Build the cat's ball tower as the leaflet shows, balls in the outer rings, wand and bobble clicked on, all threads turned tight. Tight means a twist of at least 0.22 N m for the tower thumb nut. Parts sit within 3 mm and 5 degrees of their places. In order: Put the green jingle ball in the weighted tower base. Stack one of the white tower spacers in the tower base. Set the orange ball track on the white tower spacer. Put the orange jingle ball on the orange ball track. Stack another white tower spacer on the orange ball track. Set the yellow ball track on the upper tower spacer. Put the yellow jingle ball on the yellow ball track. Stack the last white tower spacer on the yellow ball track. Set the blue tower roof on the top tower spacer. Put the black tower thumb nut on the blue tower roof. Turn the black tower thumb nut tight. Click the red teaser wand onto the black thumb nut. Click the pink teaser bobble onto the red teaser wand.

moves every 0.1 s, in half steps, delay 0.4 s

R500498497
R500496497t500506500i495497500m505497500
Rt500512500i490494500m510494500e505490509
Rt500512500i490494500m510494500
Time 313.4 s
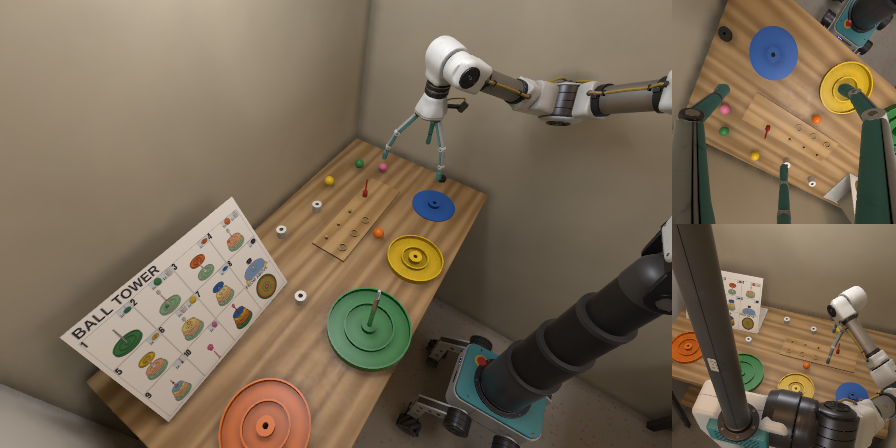C549 R574655450500600500449500414175t500404700i583548700m417548700e662609452

Rt500511500i491495500m509495500
Rt500511500i490495500m510495500
Rt500511500i491495500m509495500
Rt500511500i491495500m509495500
Rt500511500i491494500m509494500
Rt500511500i491494500m509494500
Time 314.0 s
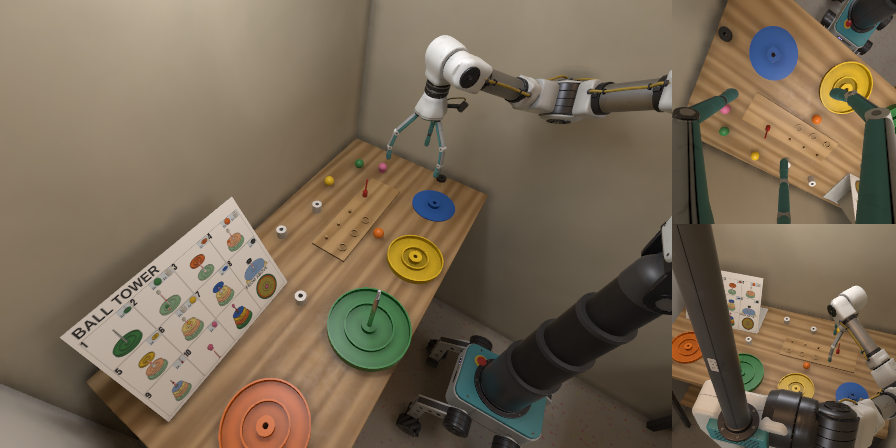C549 R574654450500600500449500414151t500419700i571541700m429541700e662608453

Rt500511500i490494500m510494500
Rt500511500i490495500m510495500
Rt500511500i490495500m510495500
Rt500512500i490494500m510494500
Rt500512500i490494500m510494500
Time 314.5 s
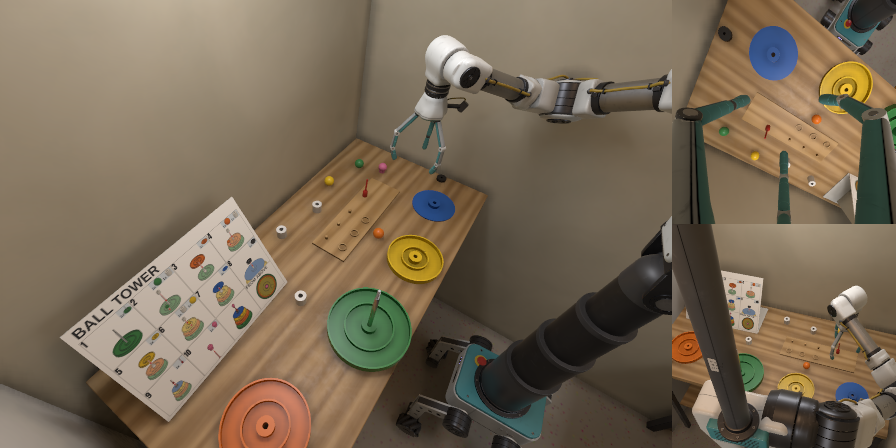C549 R574654450500600500449500414114t500437700i556532700m444532700e662608453

Rt500512500i490494500m510494500
Rt500512500i489494500m511494500
Rt500505500i491495500m509495500
Rt500504500i495497500m505497500
Rt500506499i495497499m505497499
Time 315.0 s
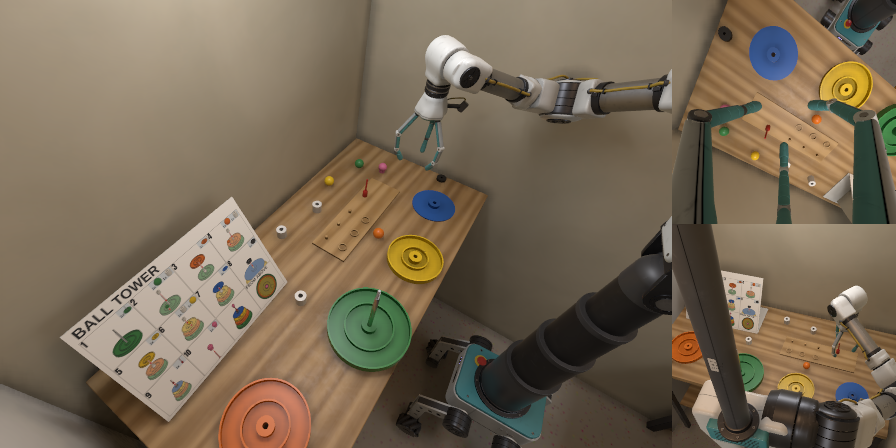C549 R574654450500600500449500414077t500457700i540523700m460523700e662608453

Rt500515497i485491496m515491496
Rt500499500i499500500m501500500
Rt500494501i504502501
hold
hold
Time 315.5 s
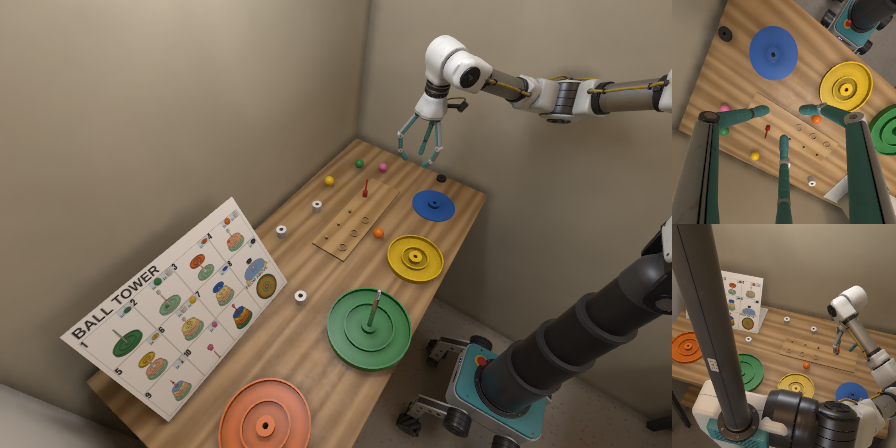C549 R574654450500600500449500414050t500469700i528516700m472516700e662608453

Rm499500500
hold
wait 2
R502496496
R502494493
hold
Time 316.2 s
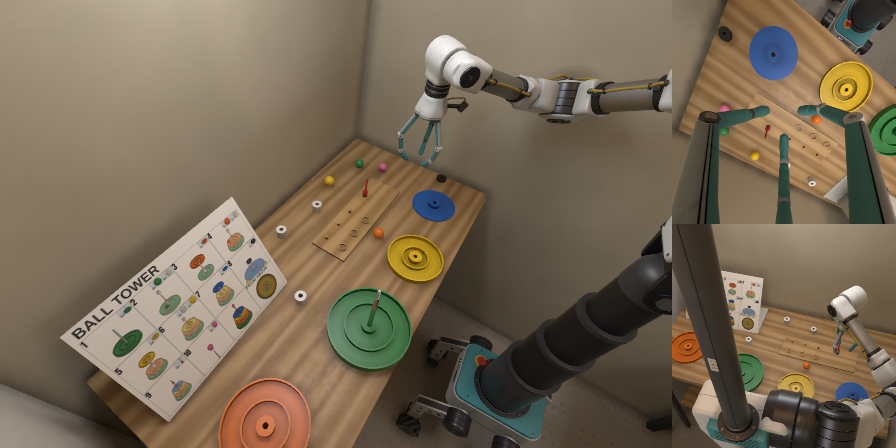C549 R574654450500600500449500414049t500469700i527515699m473516700e662608453

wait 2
R500496500
R500488516e505474519
R499478537e508454532
R498464565e510428548
R503502498
hold
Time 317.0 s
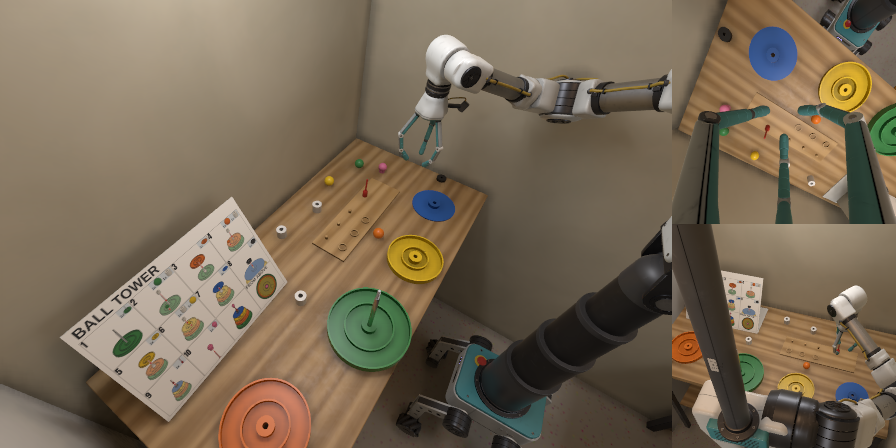C549 R574654450500600500449500414049t500469700i527515699m473516700e662608453

R503500498
hold
hold
B500501500
B503507502
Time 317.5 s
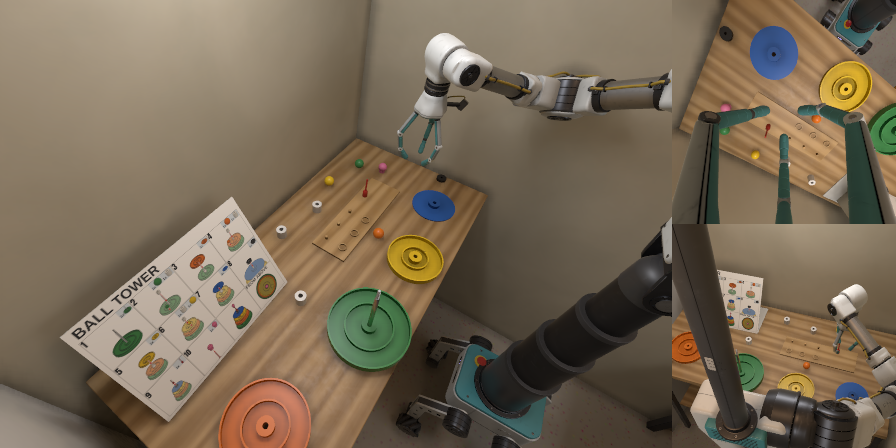C549 R574653450500600500449500414049t500469700i527515699m473516700e663606454

B508518505
B514531508
B518544511
B522553514
B524557516
R497496490 B525558516
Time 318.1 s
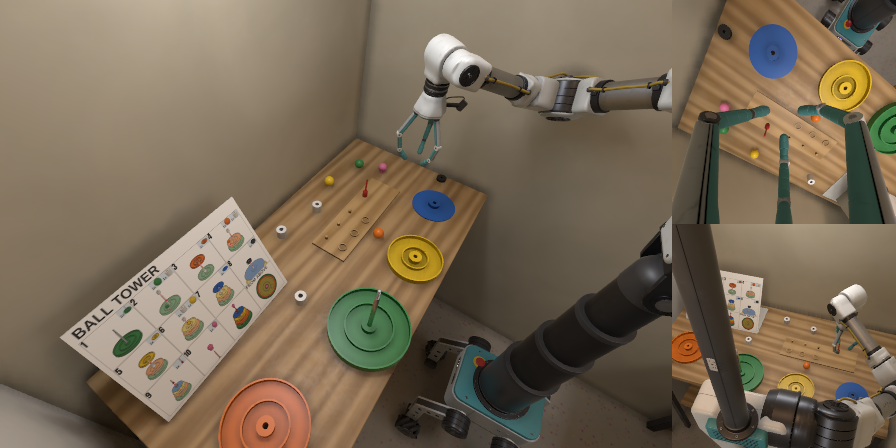C549 R572654449499600499449499414049t500469700i527515699m473516700e659606452

B524555515
B522549514
B519541512
B514531509
B508519505
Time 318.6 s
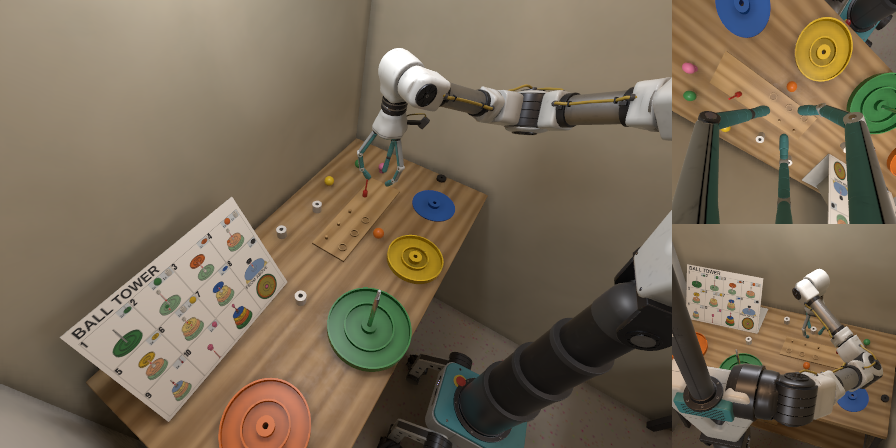C549 R541653424500600500454500411049t500469700i527515699m473516700e628606433

hold
hold
hold
hold
hold
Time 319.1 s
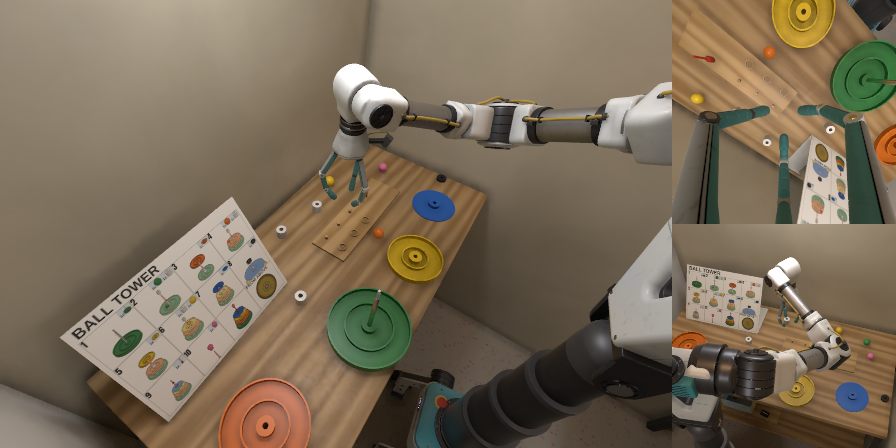C549 R520654406501600500457501410049t500469700i527515699m473516700e609606420

hold
hold
hold
hold
hold
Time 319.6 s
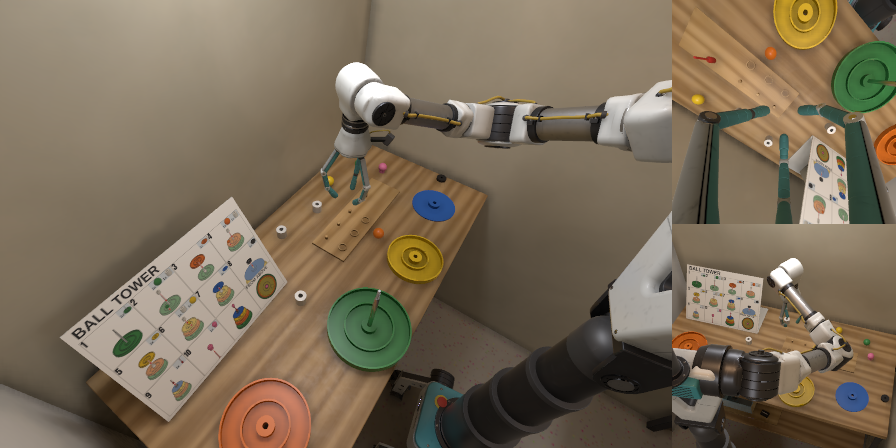C549 R521654409500600499457499410049t500469700i527515699m473516700e609606420

hold
R505490516e509480518
R511482536e517460534
R518470565e529434553
R522462586e537418562
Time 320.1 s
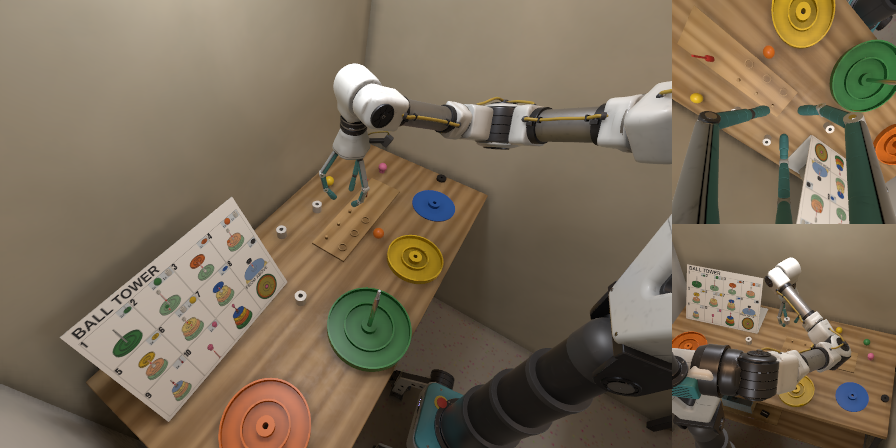C549 R520654407500600500457500410049t500469700i527515699m473516700e608606419

R528454606e542414561
R531450618e543424551
R535446628
R534444630
R535444632
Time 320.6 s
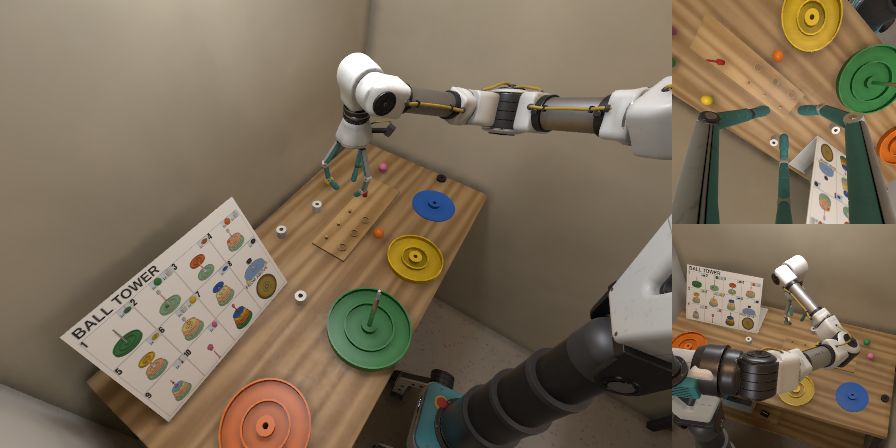C549 R522650416500600500457500410049t500469700i527515699m473516700e611598426

R532444631
R535444632
R534444630
R534444630
R534444630
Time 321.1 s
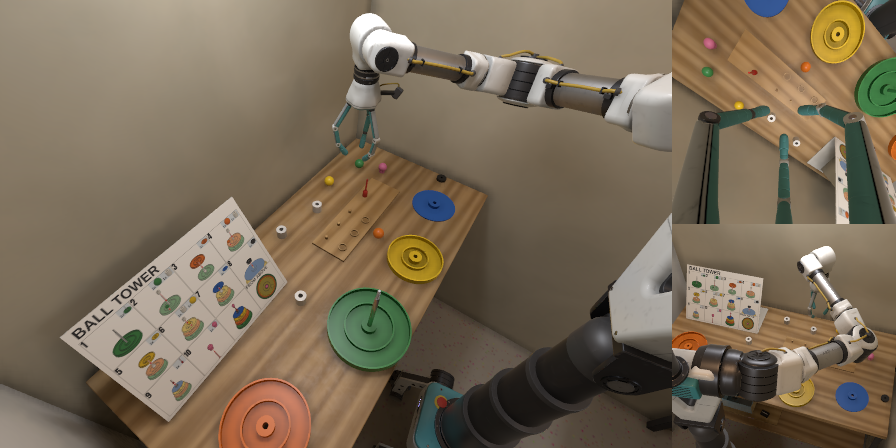C549 R528641441500600499457499410049t500469700i527515699m473516700e619586434

R534444630
R535444628
R533448621
R531454611
R527462597
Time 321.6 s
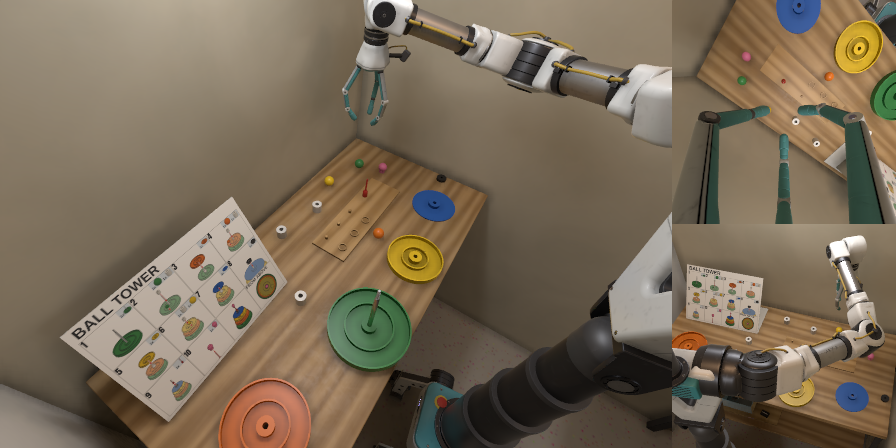C549 R535630468500600499457499410049t500469700i527515699m473516700e619578437

R523472580
R519486562
R515498545
R509502525
hold
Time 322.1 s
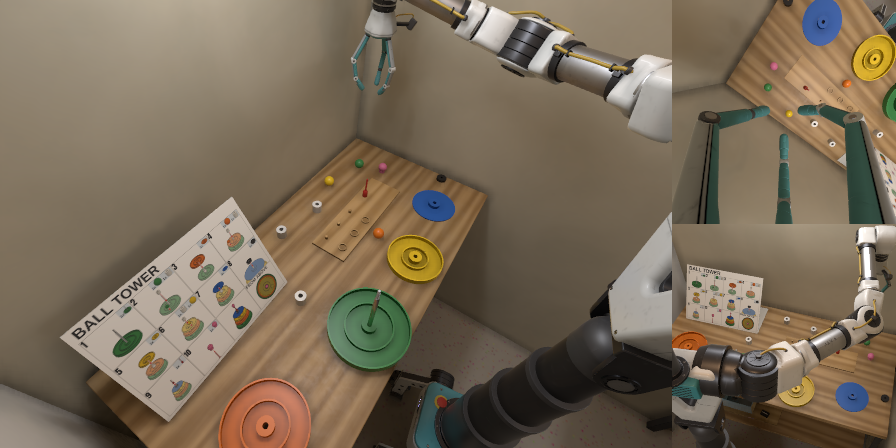C549 R541621492500600499457499410049t500469700i527515699m473516700e612568436

R504498500
hold
hold
hold
hold
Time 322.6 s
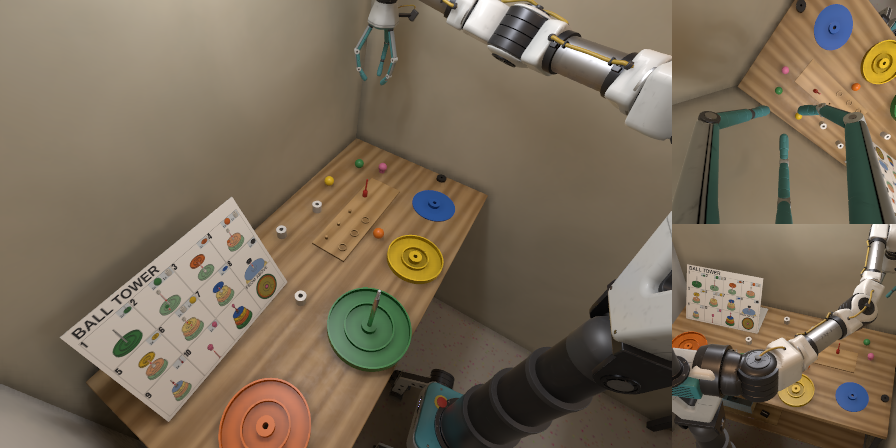C549 R543620502500600499457499410049t500469700i527515699m473516700e605563434

hold
R505496490
R506496487
hold
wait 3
R503498493
